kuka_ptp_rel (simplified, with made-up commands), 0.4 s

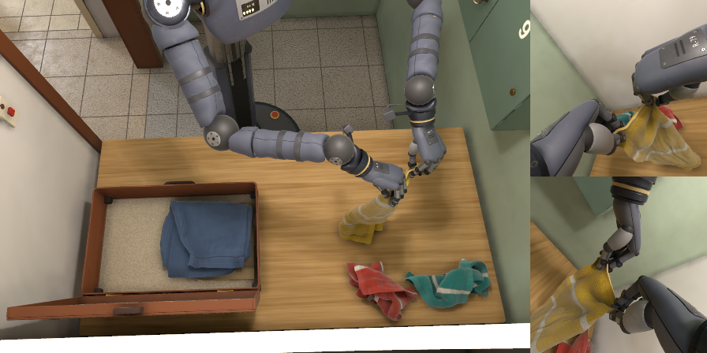R joints 51 8 -46 74 31 -50 -16, 704 27 366, 48 -1 -88, 53 80 28, 0, tips 18 39 124, 21 54 127, 5 53 127, -12 47 122, -28 49 109. L joints 66 36 -73 86 42 -49 55, 685 124 361, 16 -22 -96, -98 10 -19, 0, tips 15 -44 123, 22 -56 127, 3 -49 126, -12 -47 121, -28 -49 109. Torso joints 934. Base. Camera 813 -416 1402, -30 18 -94, 55 83 -2

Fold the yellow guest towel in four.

R: PTP_REL {A1 -6.86, A2 2.90, A3 -0.57, A4 6.63, A5 -4.19, A6 1.21, A7 2.64}
L: PTP_REL {A1 -5.54, A2 1.85, A3 -1.03, A4 5.92, A5 -8.93, A6 0.68, A7 7.53}
SET_torso({t1 1.5})
